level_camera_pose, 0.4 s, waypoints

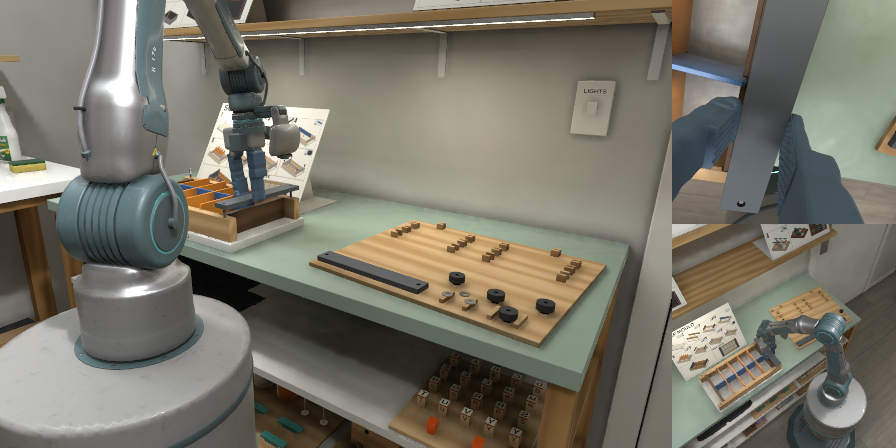R -169 254 997, 9 99 -7, 80 -12 -58, 35. Base. Camera 359, 0 30 95, 100 -1 0
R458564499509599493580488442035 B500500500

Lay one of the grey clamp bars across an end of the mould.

R458568499509599493580489442000
